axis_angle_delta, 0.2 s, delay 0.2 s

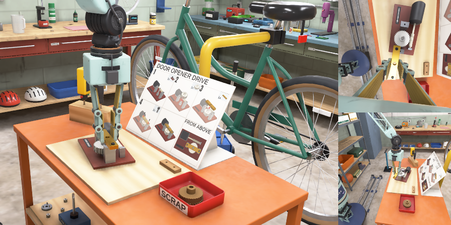R 711 199 995, -1 -1 -100, 97 -23 -1, 26. Camera 167 -768 1474, 59 73 -35, 79 -62 4

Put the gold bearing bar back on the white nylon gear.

position: 3.5 8.1 -0.1; rotation: 0.70 -0.70 0.10 1.1; gripper: 0.0
